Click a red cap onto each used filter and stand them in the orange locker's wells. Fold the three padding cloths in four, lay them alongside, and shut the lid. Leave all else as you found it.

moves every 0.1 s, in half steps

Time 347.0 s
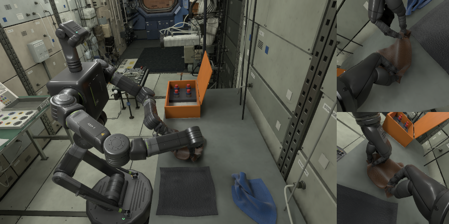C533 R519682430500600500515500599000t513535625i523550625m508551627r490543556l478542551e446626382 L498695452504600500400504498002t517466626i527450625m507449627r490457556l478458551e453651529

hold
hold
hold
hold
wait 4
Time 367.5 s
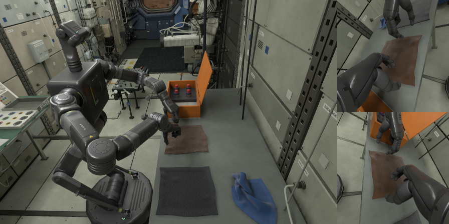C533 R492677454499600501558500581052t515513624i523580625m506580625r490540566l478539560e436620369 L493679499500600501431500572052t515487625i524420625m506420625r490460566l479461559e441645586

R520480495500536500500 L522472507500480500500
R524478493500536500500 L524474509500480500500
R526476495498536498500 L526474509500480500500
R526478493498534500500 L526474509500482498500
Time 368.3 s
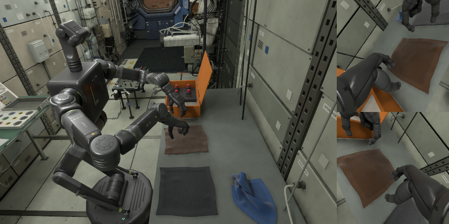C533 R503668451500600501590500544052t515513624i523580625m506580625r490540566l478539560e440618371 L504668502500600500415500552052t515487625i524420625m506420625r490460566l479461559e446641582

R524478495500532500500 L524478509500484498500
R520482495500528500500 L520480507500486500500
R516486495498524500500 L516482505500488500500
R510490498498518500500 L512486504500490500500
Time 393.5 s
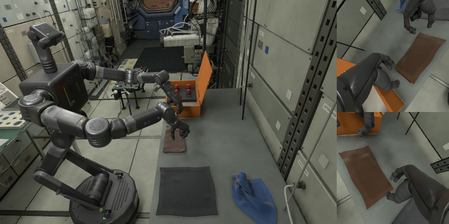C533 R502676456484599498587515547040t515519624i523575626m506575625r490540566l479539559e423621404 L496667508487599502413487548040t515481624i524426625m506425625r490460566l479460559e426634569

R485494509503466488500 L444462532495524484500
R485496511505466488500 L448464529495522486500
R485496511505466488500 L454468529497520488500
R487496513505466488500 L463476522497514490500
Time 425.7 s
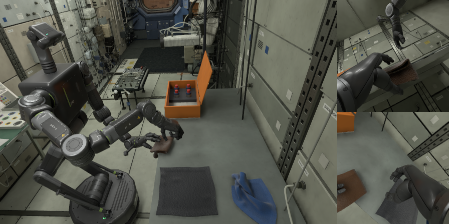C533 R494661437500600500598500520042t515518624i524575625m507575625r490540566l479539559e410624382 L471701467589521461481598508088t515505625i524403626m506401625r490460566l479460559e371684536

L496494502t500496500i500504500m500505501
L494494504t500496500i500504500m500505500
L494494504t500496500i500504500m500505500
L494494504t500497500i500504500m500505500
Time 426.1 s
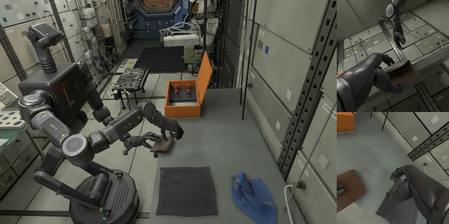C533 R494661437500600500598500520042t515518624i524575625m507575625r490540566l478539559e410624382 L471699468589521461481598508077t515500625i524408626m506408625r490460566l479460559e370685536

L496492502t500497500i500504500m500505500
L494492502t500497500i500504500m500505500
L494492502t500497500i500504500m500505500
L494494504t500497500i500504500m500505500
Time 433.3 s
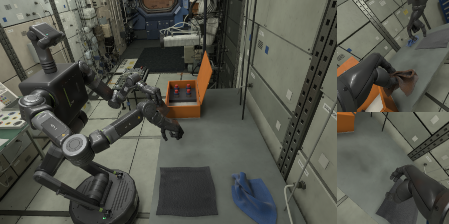C533 R494661437500600500598500520042t515518624i524575625m507575625r490540566l478539560e410624382 L475652506537590476425544549006t514474626i520454624m505453625r489457556l478458551e391674563

L523456551516492525500
L523462553512486525500
L523470555509480523500
L526472557509478521500
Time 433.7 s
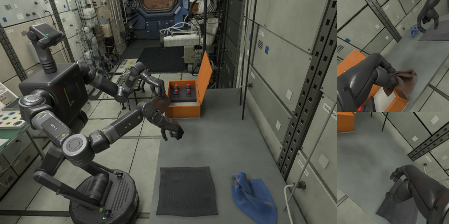C533 R494661437500600500598500520042t515518624i524575625m507575625r490540566l479539559e410624382 L479645517523596486414527544006t514474626i520454624m505453625r489457556l478458551e405664565

L526472557511478521500
L528472556511478523500
L525472555509478521500
L523474553509480519500
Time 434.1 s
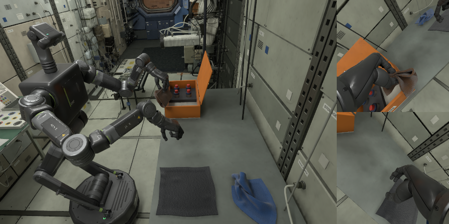C533 R494661437500600500598500520042t515518624i524575625m507575625r490540566l479539559e410624382 L485640528510599495406511532005t513474626i520454624m505453625r489457556l478458551e414655567

L521478547507482518500
L516482537507486516500
L512488527505490512500
L505492514504494506500
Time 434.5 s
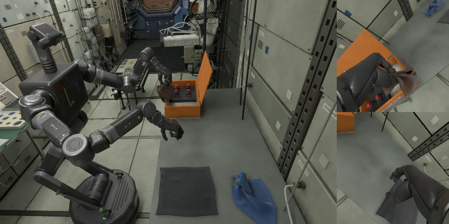C533 R494661437500600500598500520042t515518624i524575625m507575625r490540566l478539559e410624382 L488636535501600499403501523005t513474626i520454624m505453625r489457556l478458551e419647568

hold
hold
L496502500
hold
hold
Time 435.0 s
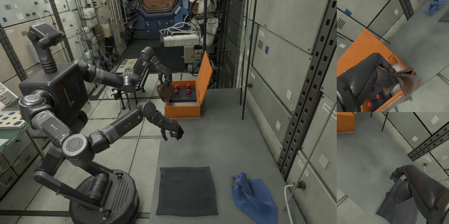C533 R494661437500600500598500520042t515518624i524575625m507575625r490540566l479539560e410624382 L488636535501600500403500523005t513474626i520454624m505453625r489457556l478458551e419646568

B501501500
B507505500
B519512500
B532520499
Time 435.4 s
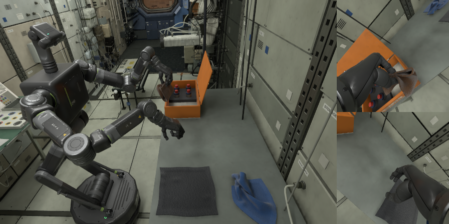C533 R497660438500600501598500519042t515518624i524575625m507575625r490540566l478539559e414624384 L490635536501600501403501523005t513474626i520454624m505453625r489457556l478458551e423646570

B541526499
B546530500
B546529500
B540525499
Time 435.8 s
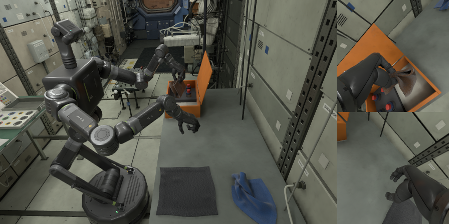C533 R518661450499600500598501519042t515518624i524575625m507575625r490540566l479539560e433624395 L512637548500600500403500523005t513474626i520454624m505453625r489457556l478458551e443646581

B529519499
B515511500
hold
hold
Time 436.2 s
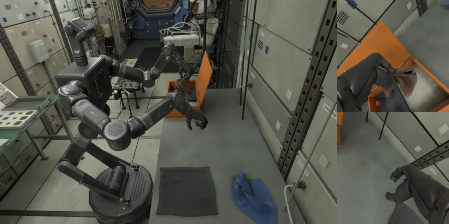C533 R526661455500600500598500519042t515518624i524575625m507575625r490540566l479539560e441624399 L519636553501600500403501523005t513474626i520454624m505453625r489457556l478458551e451646585

hold
hold
hold
L500502502
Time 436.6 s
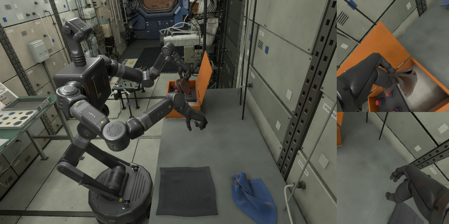C533 R526661455500600500598500519042t515518624i524575625m507575625r490540566l478539560e441624399 L519636552500600500403500523005t513474626i520454624m505453625r489457556l478458551e451646585

hold
hold
hold
hold
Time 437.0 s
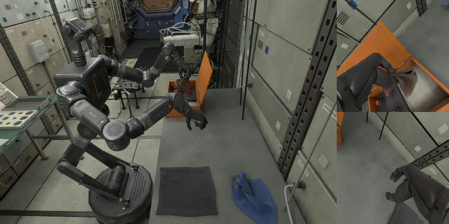C533 R526661455500600500598500519042t515518624i524575625m507575625r490540566l478539560e441624399 L519636553501600500403501523005t513474626i520454624m505453625r489457556l478458551e451646585

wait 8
L496500496
hold
hold
hold
hold
hold
L496502500500506500500
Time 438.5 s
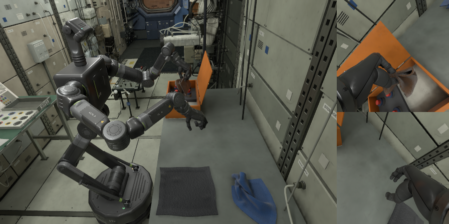C533 R526661455500600500598500519042t515518624i524575625m507575625r490540566l478539560e441624399 L519636552501600500403501523005t513474626i520454624m505453625r489457556l478458551e451646585

L496504502500512500500
L494506506500522500500
L495508510500528500500
L493508512500534500500
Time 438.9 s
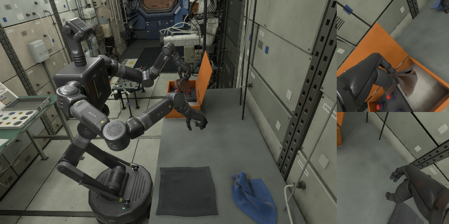C533 R526661455500600500598500519042t515518624i524575625m507575625r490540566l478539560e441624399 L519637554501600500407501536005t514474626i520454624m505453625r489457556l478458551e450647587

L493510514500538500500
L491510515500538500500e492490531
L491510515500538500500e492482539
L491512515500540502500e494482532
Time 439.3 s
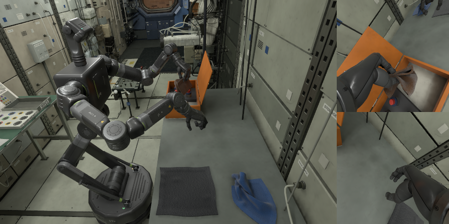C533 R526661455500600500598500519042t515518624i524575625m507575625r490540566l478539560e441624399 L517639557501600500419500558005t515474626i520454624m505453624r489457556l478458551e448646593

L493512514500540500500
L493510514500538500500
L491510515500538500500
L491510515500540500500e501480518
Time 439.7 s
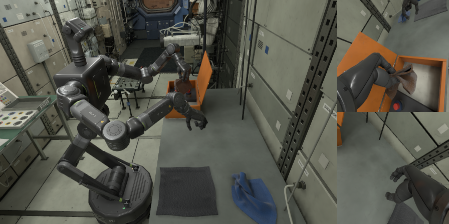C533 R526661455500600500598500519042t515518624i524575625m507575625r490540566l478539560e441624399 L516641560500600500437500578005t516474626i520454624m505454624r489457556l478458551e447644596

L491512515500540500500e502474524
L493510514500540500500e503474520
L493512514500538502500e505474516
L493512514500538502500e505470518
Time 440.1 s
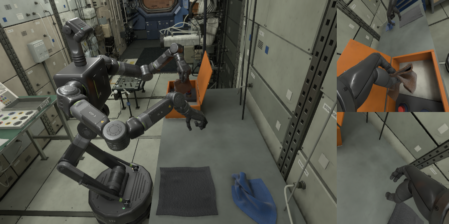C533 R526661455500600500598500519042t515518624i524575625m507575625r490540566l479539560e441624399 L515643563500600500461500592005t518474626i520453624m505454624r489457556l478458551e447639600

L491514515500538500500e503468520
L491514513500538500500e503470516
L493518511500536500500e505472512
L495528508500526500500e501480512
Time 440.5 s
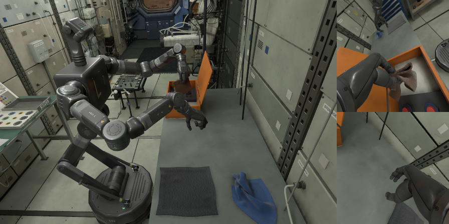C533 R526661455500600500598500519042t515518624i524575625m507575625r490540566l478539560e441624399 L514646566500600500486500599004t519473626i520453624m505455624r489457556l478458551e448634604

L496538506500516500500e495494510
L496544502500508500500
L496546502500508500500
L496544500500508500500
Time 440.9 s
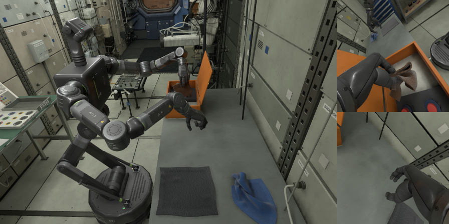C533 R526661455500600500598500519042t515518624i524575625m507575625r490540566l478539560e441624399 L514654568500600500494500600004t519473626i520453624m505455624r489457556l478458551e446635605

L496544500500508500500
L496544500500508500500
L496544500500508500500
L496544498502508500500
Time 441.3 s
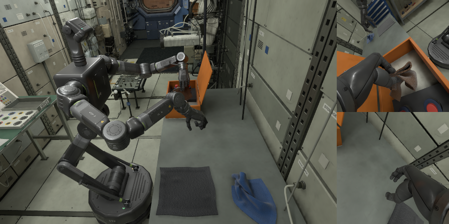C533 R526661455500600500598500519042t515518624i524575625m507575625r490540566l479539560e441624399 L513663568500600500500500600004t520473626i520453624m505455624r489457556l478458551e445638605

L498542494504506498500
L497542486504504498500
L497540478504502500500
L496536472506500500500
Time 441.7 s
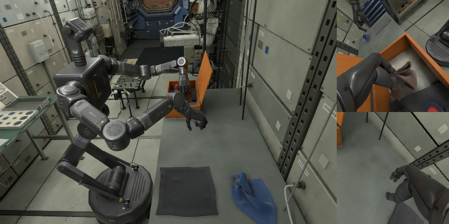C533 R526661455500600500598500519042t515518624i524575625m507575625r490540566l478539560e441624399 L513671566500600502503498600004t520473626i520453624m505455624r489457556l478458551e445641603

L496536470508500499500
L494534468508500499500
L496532468506500500500
L496530466506500500500
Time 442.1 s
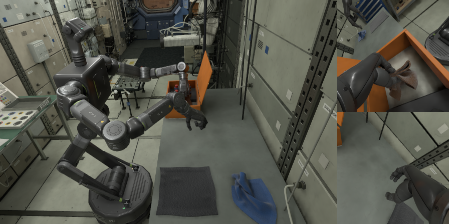C533 R526661455500600500598500519042t515518624i524575625m507575625r490540566l478539560e441624399 L513678560500600507503493600004t520473626i520453624m505456623r489457556l478458551e445644600

L496530466506500500500
L496528464506500500500
L496528464506500500500
L496526464506500498500
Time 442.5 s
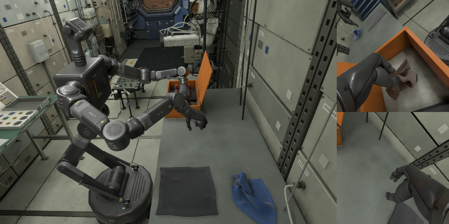C533 R526661455500600500598500519042t515518624i524575625m507575625r490540566l479539560e441624399 L512684554500599511503489599004t520473626i520453624m505456623r489457556l478458551e445646597

L496522468506500498500
L496518474
L497514482504500500500
L497510488
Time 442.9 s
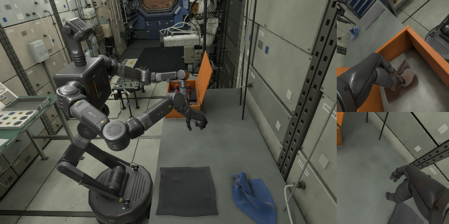C533 R526661455500600500598500519042t515518624i524575625m507575625r490540566l478539560e441624399 L512687549501599514503486599004t520473626i520453624m505456623r489457556l478458551e446648594

hold
L498502498
hold
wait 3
L498498502t498470490i501509496m500506497
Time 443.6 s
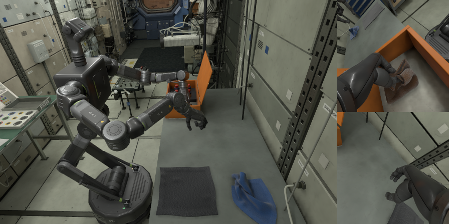C533 R526661455500600500598500519042t515518624i524575625m507575625r490540566l479539560e441624399 L512687549501599514503486599004t520473626i520453624m505456623r489457556l478458551e446648594

L498492504t497473492i501508497m500504498
L499486508t497475493i500506498
L499482512i498505498m498504498
L499476516t496476494
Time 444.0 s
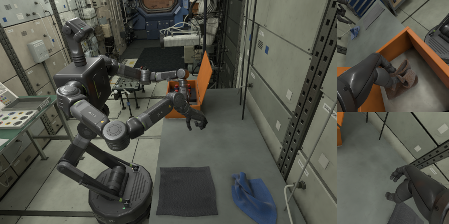C533 R526661455500600500598500519042t515518624i524575625m507575625r490540566l478539560e441624399 L512685551501599514503486599005t521474626i523453625m506454624r489457556l478458551e446647595

L499472518t496477494i499505498
L501472518t495478494m500504498
L499474520
L499476520
